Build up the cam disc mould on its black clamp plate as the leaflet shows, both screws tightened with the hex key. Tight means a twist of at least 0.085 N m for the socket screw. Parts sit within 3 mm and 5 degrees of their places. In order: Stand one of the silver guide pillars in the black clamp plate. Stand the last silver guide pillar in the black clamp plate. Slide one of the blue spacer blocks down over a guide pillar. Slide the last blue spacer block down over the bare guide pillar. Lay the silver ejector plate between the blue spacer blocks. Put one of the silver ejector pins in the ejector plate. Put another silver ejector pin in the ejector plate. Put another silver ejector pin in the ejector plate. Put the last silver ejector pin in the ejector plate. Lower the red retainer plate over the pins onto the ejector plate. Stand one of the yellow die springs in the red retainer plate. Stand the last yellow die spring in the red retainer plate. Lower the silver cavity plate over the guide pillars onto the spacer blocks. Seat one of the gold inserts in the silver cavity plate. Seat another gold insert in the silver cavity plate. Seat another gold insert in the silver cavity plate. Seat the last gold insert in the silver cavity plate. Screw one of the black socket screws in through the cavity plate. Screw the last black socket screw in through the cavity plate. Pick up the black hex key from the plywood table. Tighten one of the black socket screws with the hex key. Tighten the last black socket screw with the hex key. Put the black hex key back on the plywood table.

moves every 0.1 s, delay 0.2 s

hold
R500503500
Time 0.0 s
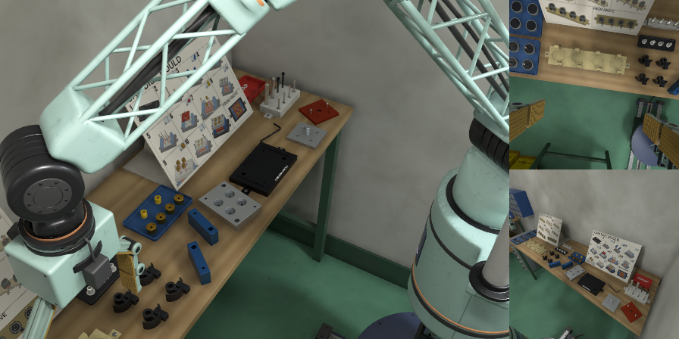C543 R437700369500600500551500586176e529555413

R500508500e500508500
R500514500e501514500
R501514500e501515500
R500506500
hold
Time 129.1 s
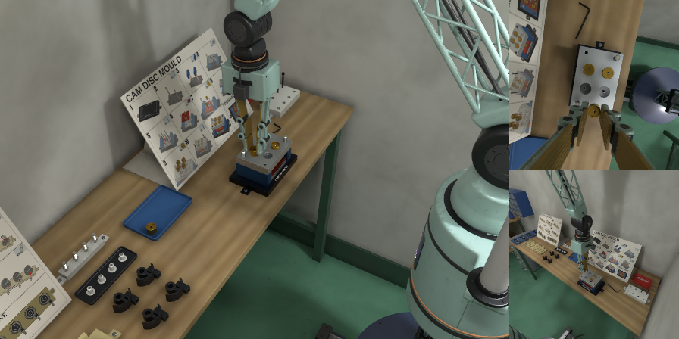C543 R506746541506600494587492451025e543554519

R503509502
R500504500
R500502500
R500500500
hold
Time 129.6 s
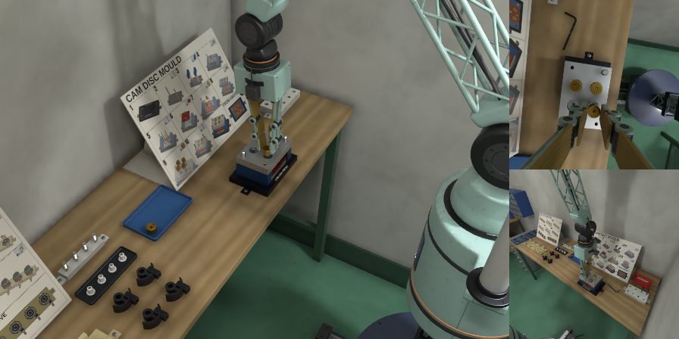C543 R510750543508599494586490450025e541557522

R500501500
R500503500
R500506500
R499505501
R499506501
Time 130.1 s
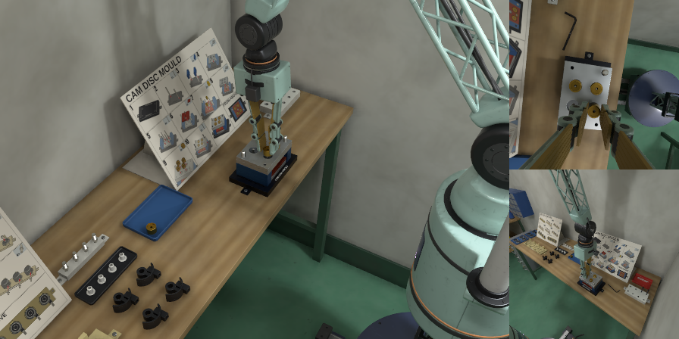C543 R510751543508599494586490450025e540558522

R500506500502500503500
R502506498504500506500
R502501498504500506500
hold
R500500500
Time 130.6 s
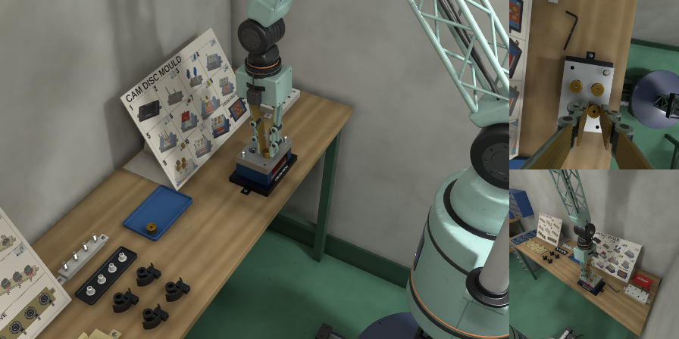C543 R510753543505600496586494450025e540558522

hold
hold
hold
R500503500501500501500
R500505499502500502510
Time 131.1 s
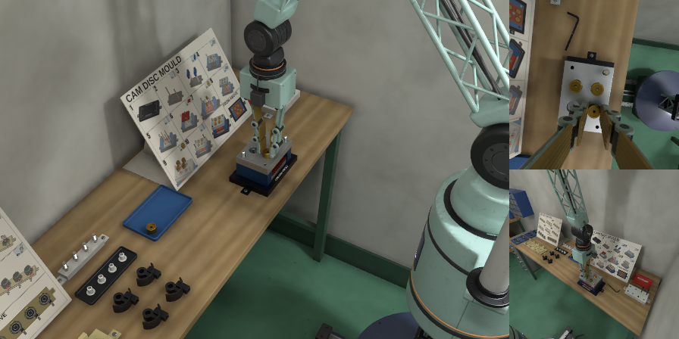C543 R511753543502600498586497449024e541557522

R500505499502500502508
hold
R500501500
hold
hold
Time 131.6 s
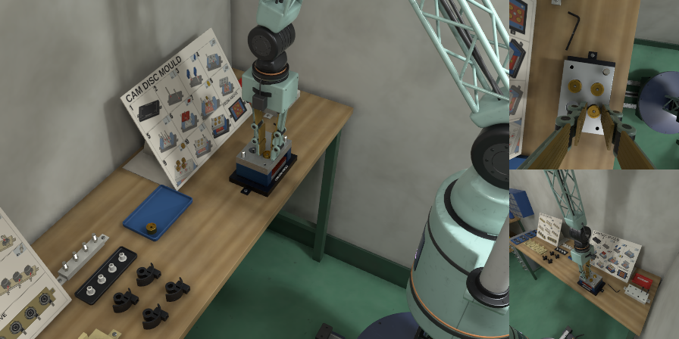C543 R511755543500600500586500449033e540558522

hold
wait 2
R499491499
R496483497500499500505
R483479488500498500500
R468483478500497500500
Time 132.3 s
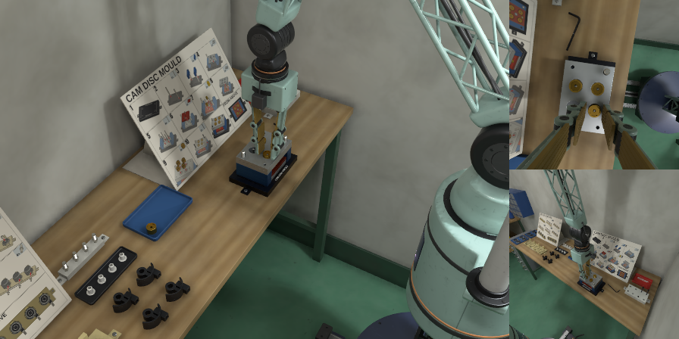C543 R510753543500600500586500449033e541557521

R455490469500496500500
R450497465500495500500
R447504463499495500500
R447507463499495501500
R447509464499495501500
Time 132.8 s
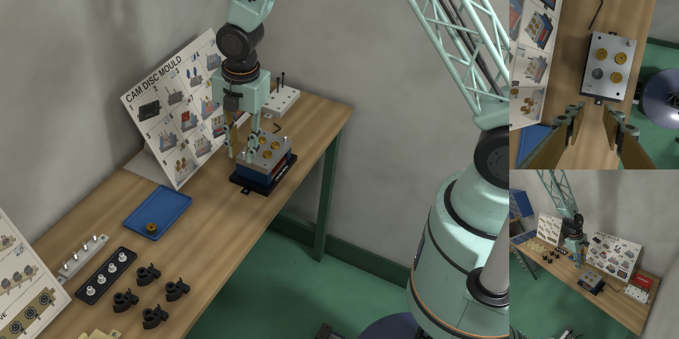C543 R491747529501600501589500455038e536554508

R448512463499495502500
R447514463498495502500
R448515463498495502500
R448517464499495502500
R450519465499495503500
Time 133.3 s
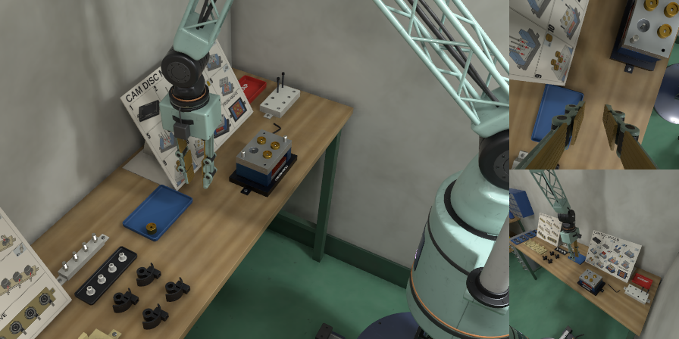C543 R463752510502600501593499464038e519564494

R452523467499495503500
R456525470499496503500
R470524479499497502500
R485520489499498503500
R494512497
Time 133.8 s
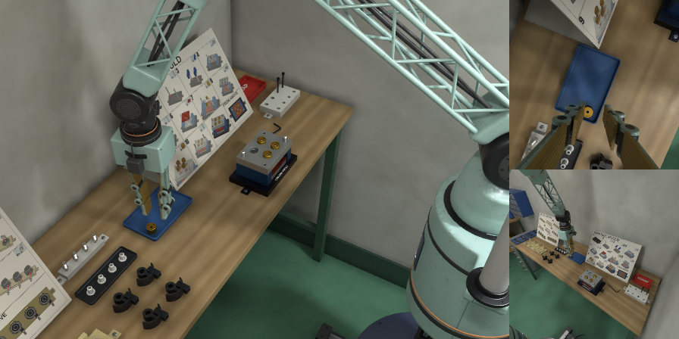C543 R438763493502600501596498471038e502579482

hold
hold
R501500500499500501500
hold
hold
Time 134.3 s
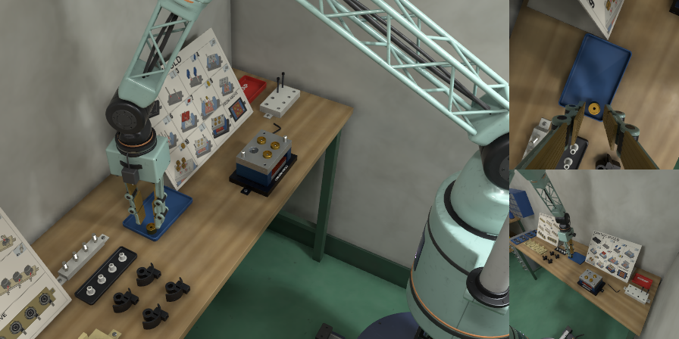C543 R436767492500600500596500472038e499583481

R500505500
R500511500
R499513500
R499510500
R500505500
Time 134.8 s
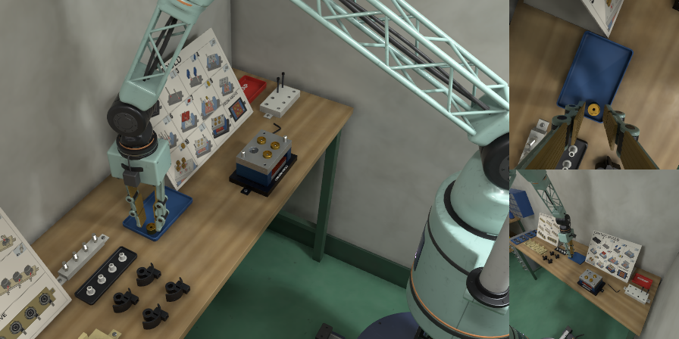C543 R436771492500600500596500472038e497586482

hold
hold
R500500500500500500477
R500501500
hold
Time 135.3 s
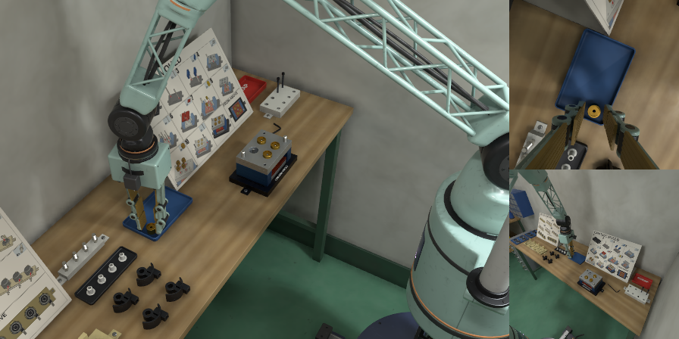C543 R436772492500600500596500472038e496586482

R500501500
hold
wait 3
R503492503
R509483508500501500500
R522473519499503499500
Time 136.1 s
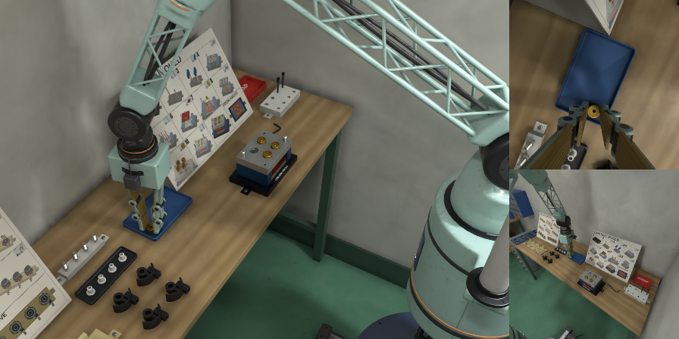C543 R436772492500600500596500472025e496587482

R533469531499505498500
R542469538498505497500
R546472541498505496500
R547476542499505496500
R547477543499505496500
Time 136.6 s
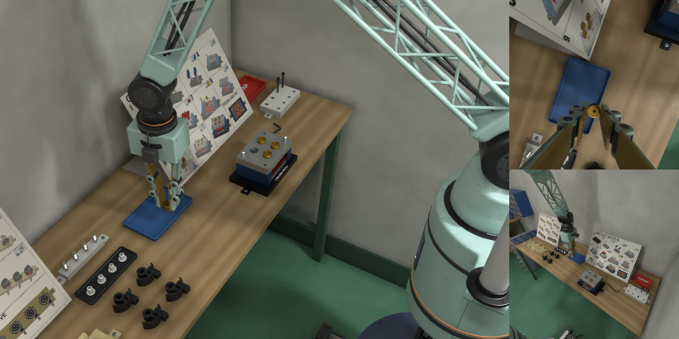C543 R449759503500600499594500467025e508574490

R548479543500505495500
R549481544500505495500
R549484544500505495500
R549486544500505496500
R549491544500505496500
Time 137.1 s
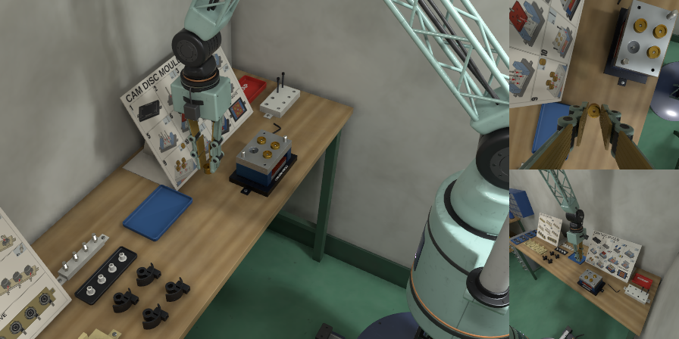C543 R477747528503600496590495458025e529559508

R547497542500505496500
R536509533500504496500
R524519521501503496500
R511519509
R503511503
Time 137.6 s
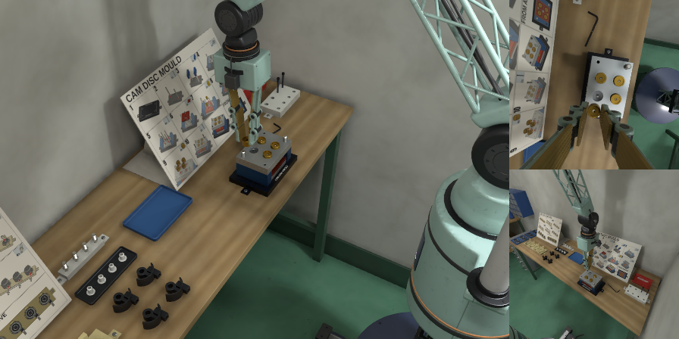C543 R499746548506600492586491450025e539559523

R499504500
hold
hold
hold
R501504500
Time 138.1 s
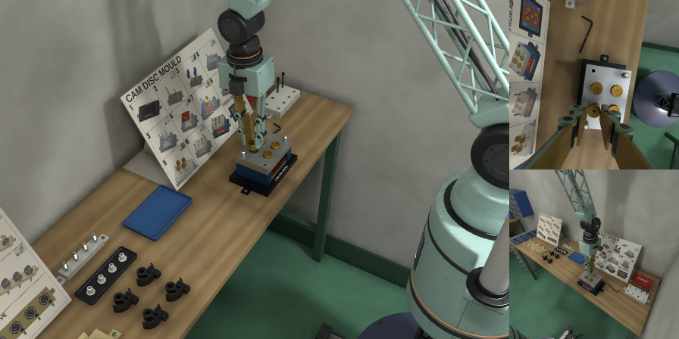C543 R501750549509599494586490449025e537561523

R501506500
R499506501
R499505500500500501500
R500506500502500503500
R502504499504500506500
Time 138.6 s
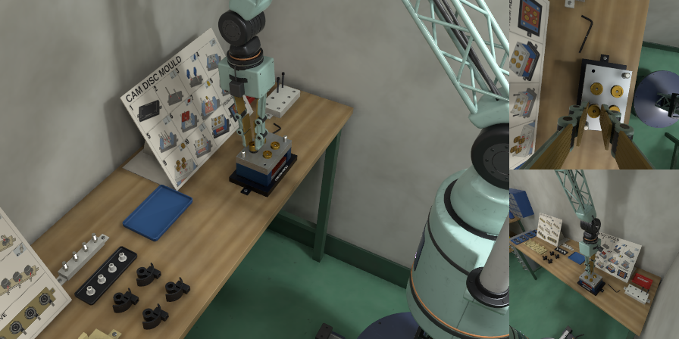C543 R501751549508599494586490449025e536562524

R502501498
R501501499501500502500
hold
hold
R500504500501500501500
